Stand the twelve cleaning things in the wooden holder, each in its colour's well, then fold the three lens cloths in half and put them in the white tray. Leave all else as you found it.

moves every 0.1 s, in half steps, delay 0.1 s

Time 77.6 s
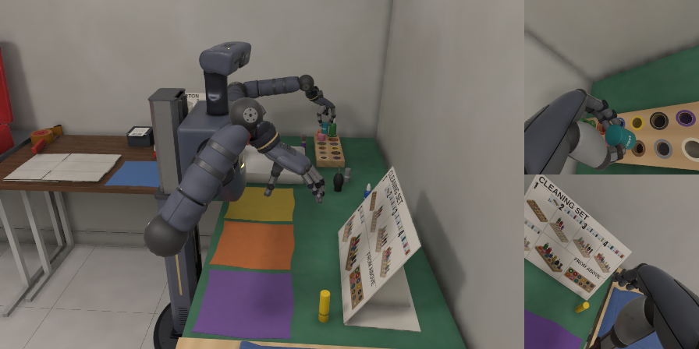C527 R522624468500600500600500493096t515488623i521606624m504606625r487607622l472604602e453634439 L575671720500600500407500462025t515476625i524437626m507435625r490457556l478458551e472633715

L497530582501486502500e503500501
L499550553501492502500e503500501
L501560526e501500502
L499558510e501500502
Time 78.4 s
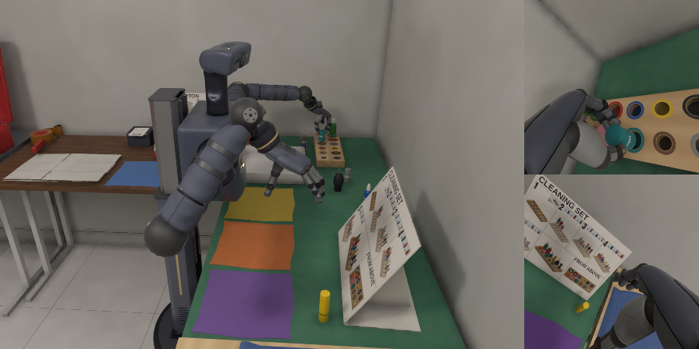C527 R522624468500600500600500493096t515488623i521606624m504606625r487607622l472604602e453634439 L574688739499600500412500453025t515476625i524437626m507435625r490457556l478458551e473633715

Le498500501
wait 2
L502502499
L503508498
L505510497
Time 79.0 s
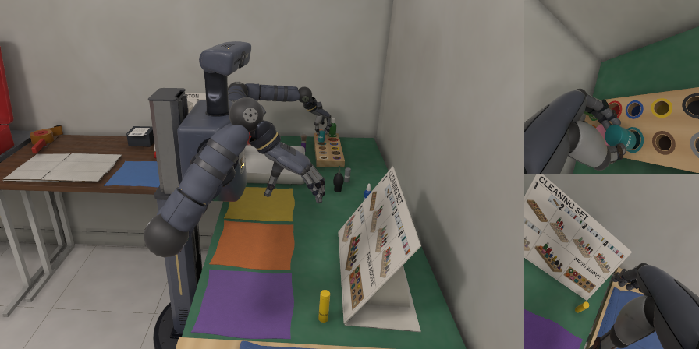C527 R522624468500600500600500493096t515488623i521606624m504606625r487607622l472604602e453634439 L574689739500600500412500453025t515476625i524437626m507435625r490457556l478458551e473633715

L504510499
hold
L500502500
hold
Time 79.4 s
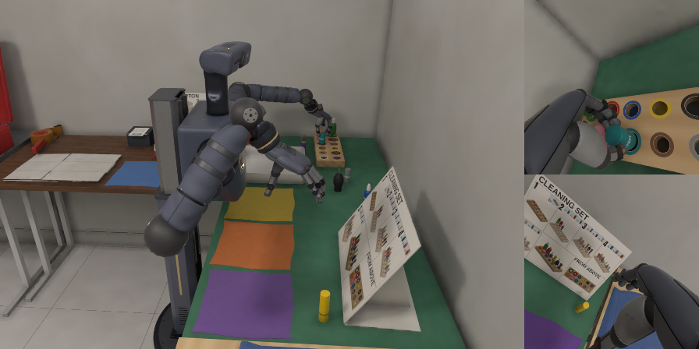C527 R522624468500600500600500493096t515488623i521606624m504606625r487607622l472604602e453634439 L575691739500600500412500453025t515476625i524437626m507435625r490457556l478458551e474633715

hold
L500504500
L500510500
L498512501
L498512501
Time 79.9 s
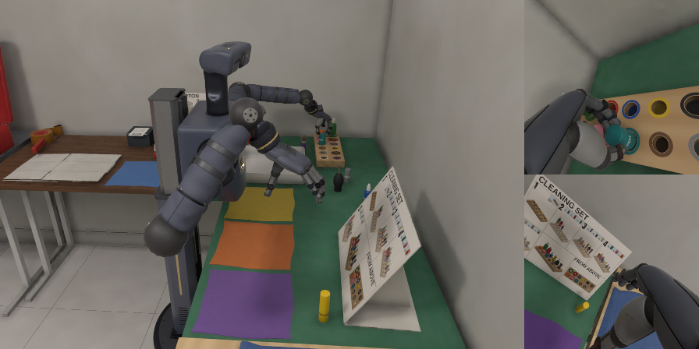C527 R522624468500600500600500493096t515488623i521606624m504606625r487607622l472604602e453634439 L575693738499600500412500453025t515476625i524437626m507435625r490457556l478458551e475633715

L500512500
L499512498
L500512500
L500512500
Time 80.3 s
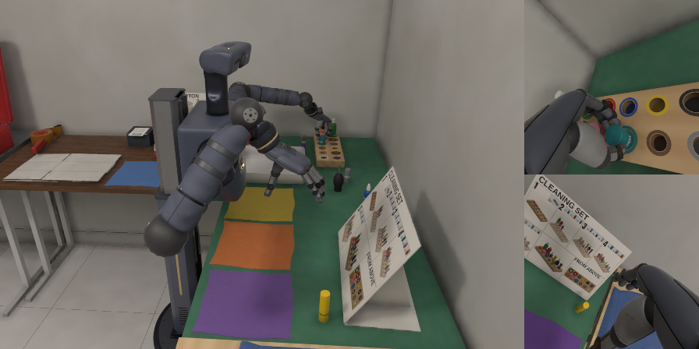C527 R522624468500600500600500493096t515488623i521606624m504606625r487607622l472604602e453634439 L575695738500600500412500453025t515476625i524437626m507435625r490457556l478458551e475633715

hold
hold
hold
L500500500t501493499i499504499m500503499
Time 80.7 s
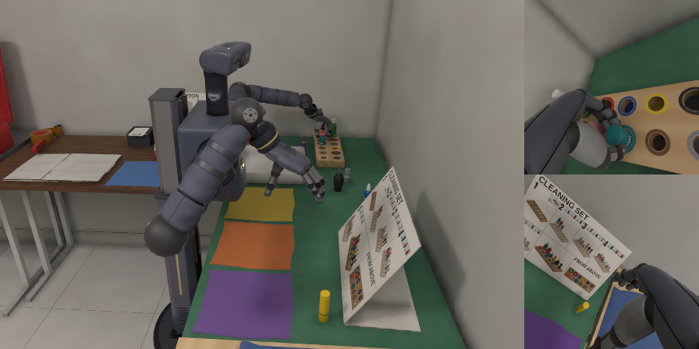C527 R522624468500600500600500493096t515488623i521606624m504606625r487607622l472604602e453634439 L575696738500600500412500453025t515476625i524437626m507435625r490457556l478458551e475633715

Lt499500500i500501500m500501500
Lt500501500i500499500m500498500
Lt500502500i500497500m500497500
Lt500503500i500496500m500496500
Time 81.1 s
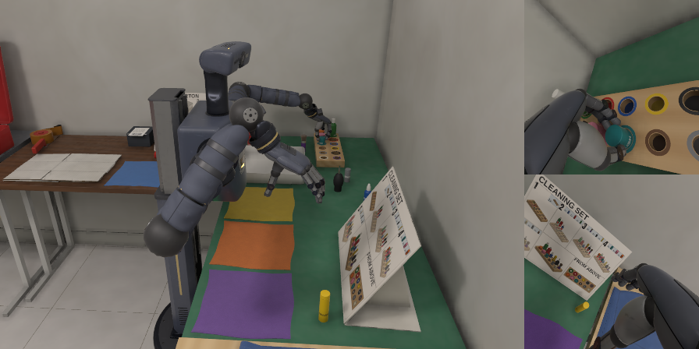C527 R522624468500600500600500493096t515488623i521606624m504606625r487607622l472604602e453634439 L575696738500600500412500453027t514478625i524436626m507435625r490457556l478458551e475633715

Lt500507500i500489500m500492500r500501502l500501501
Lt500513499i500483499m500485500r500504503l501503503
Lt501509499i500487499r500501505l500501504
Lt501504500r500501504l500501503
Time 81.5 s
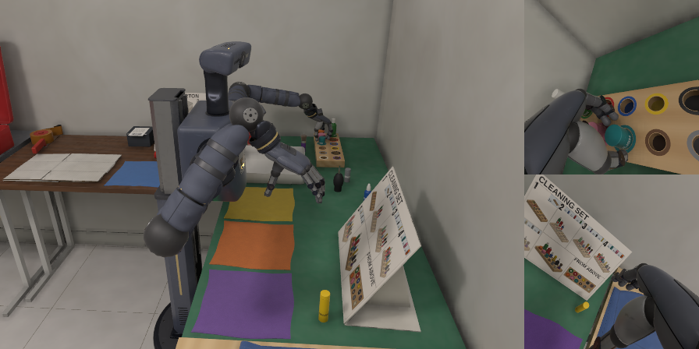C527 R522624468500600500600500493096t515488623i521606624m504606625r487607622l472604602e453634439 L575697738500600500412500453050t514487624i524421626m507422625r490460558l478460553e475633715

Lr500499505l500499504
Lr500501505l501501504
Ll501501504
Lr500500502
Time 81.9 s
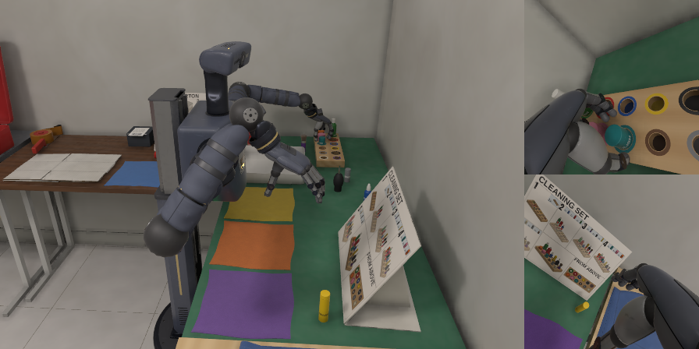C527 R522624468500600500600500493096t515488623i521606624m504606625r487607622l472604602e453634439 L575697738500600500412500453056t515489625i524418625m507417625r490459564l478460557e475633715

Lr500500501
L500494500
L500486500
L500474500
L500460500
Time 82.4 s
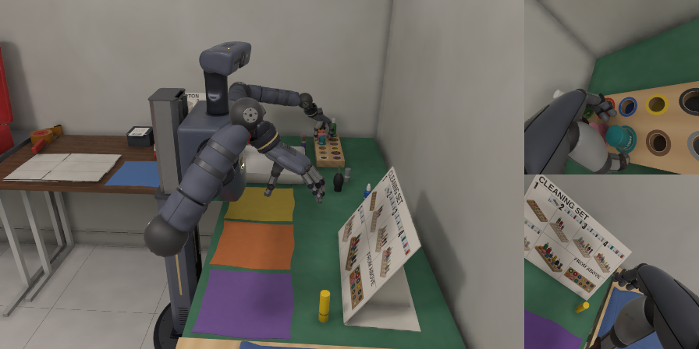C527 R522624468500600500600500493096t515488623i521606624m504606625r487607622l472604602e453634439 L575695738500600500412500453056t515489625i524418625m507417625r490460566l479461559e475633715

L500446500
L500432500
L493428500499496498500
L479432502500492500500
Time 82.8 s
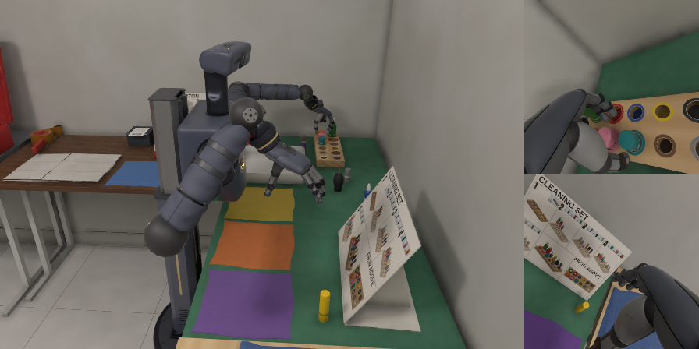C527 R522624468500600500600500493096t515488623i521606624m504606625r487607622l472604602e453634439 L575684739500600500412500453056t515489625i524418625m507417625r490460566l479461559e474633715

Re498500501 L464446504500484500500e473508499
L447468507500474500500
L436486509500468500500
L432490509500466500500
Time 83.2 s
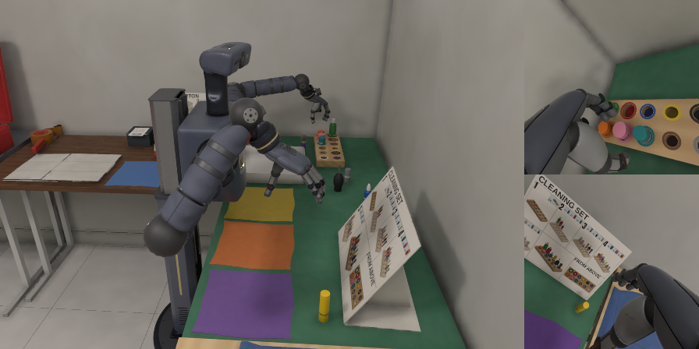C527 R522624468500600500600500493096t515488623i521606624m504606625r487607622l472604602e453634439 L567673739500600500418500442056t515489625i524418625m507417625r490460566l479461559e468634715

L431490508498466501500
Re498500501 L432492507498466501500e456506491
L433494508500466500500e456506488
Re500500500 L432494507500466500500e457506486
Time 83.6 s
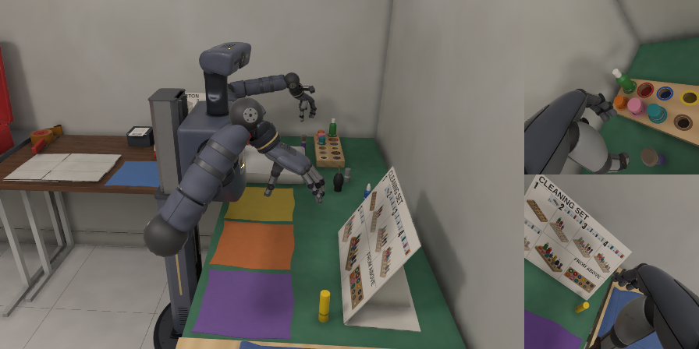C527 R522624468500600500600500493096t515488623i521606624m504606625r487607622l472604602e453634439 L553671741500600500436500424056t515489625i524418625m507417625r490460566l479461559e457634713

L428494507498466501500e455502487
L424494505498466501500e453504483
Re502500499 L420496506498466501500e451502480
L412500505500468500500e446500476
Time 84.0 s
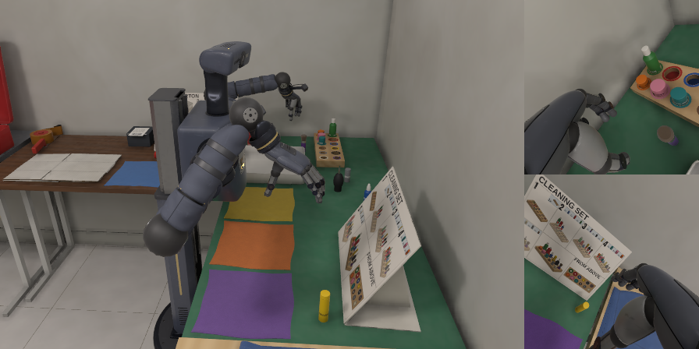C527 R522624468500600500600500493096t515488623i521606624m504606625r487607622l472604602e452634439 L539670742501600500454500411056t515489625i524418625m507417625r490460566l479461559e446635710

L410500505501468502500e443504473
L410500502499468503500e441504469
Re498498501 L410502502498468501500e445504467
L408504503498468501500e442502464
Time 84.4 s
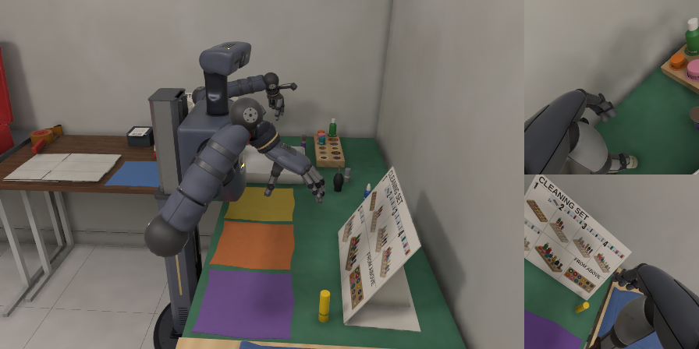C527 R522624468500600500600500493096t515488623i521606624m504606625r487607622l472604602e453634439 L518669743501600500480500402056t515489625i524418625m507417625r490460566l479461559e434636704

L411504504500466500500e447504463
L417504502500466500500e455502465
L426506501499468503500e464502471
L438508501499474503500e472502476
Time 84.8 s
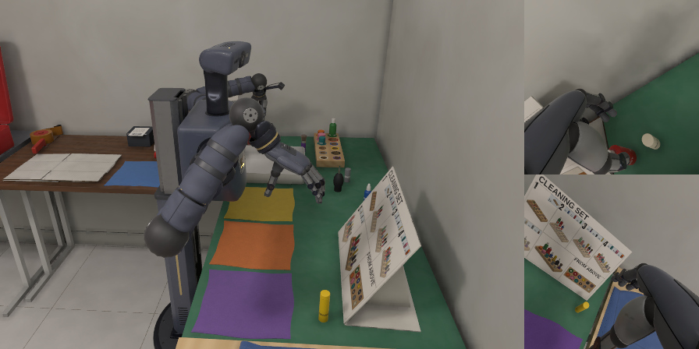C527 R522624468500600500600500493096t515488623i521606624m504606625r487607622l472604602e453634439 L499670743501600500506500400056t515489625i524418625m507417625r490460566l479461559e423637696

L451516502498480501500
L465526502500488500500
L479532502500494500500
L491528501500496500500
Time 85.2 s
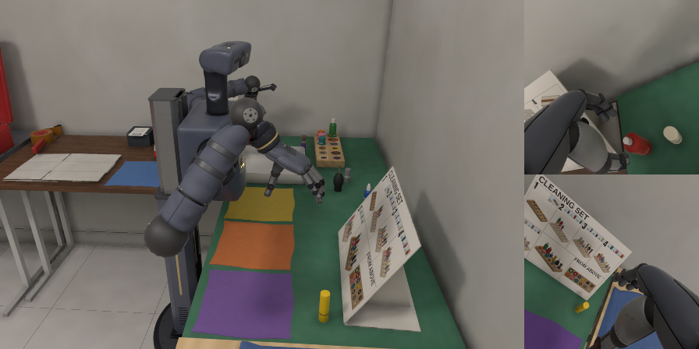C527 R522624468500600500600500493096t515488623i521606624m504606625r487607622l472604602e453634439 L488674743501600500521500402056t515489625i524418625m507417625r490460566l479461559e417638691

L498518501
L502508499
hold
hold
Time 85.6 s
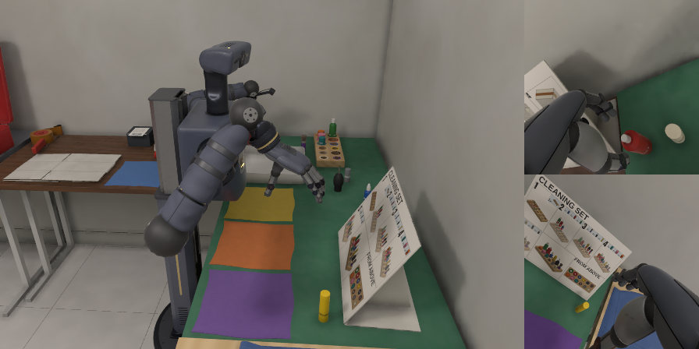C527 R522624468500600500600500493096t515488623i521606624m504606625r487607622l472604602e453634439 L487678743501600500523500403056t515489625i524418625m507417625r490460566l479461559e416638690

hold
L510500501500506500500t500496500i500505500m499505500
L520502501500512500500
L532502501500518500500t500495500i500505500m500505500
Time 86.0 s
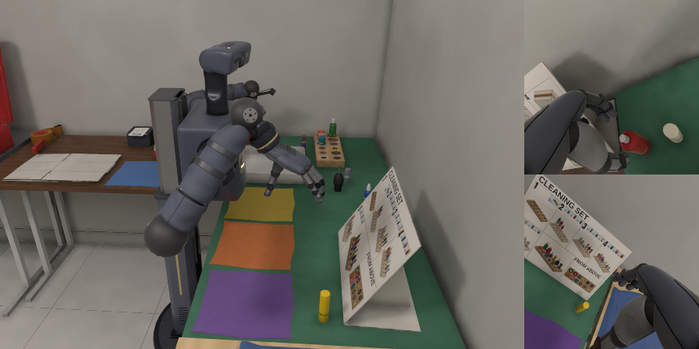C527 R522624468500600500600500493096t515488623i521606624m504606625r487607622l472604602e453634439 L488678743501600500520500402052t515487625i524420625m506420625r490460566l479461559e417638690

L539504501501522502500i499501500m500501499
L545504499501526502500t500493499i499503500m500503499r500500498l500499498
L548506499500530500500t500499500i500501500m500501500r499500500l500499500e520508516
L546510501500532500500m500500501r500500501l500500501
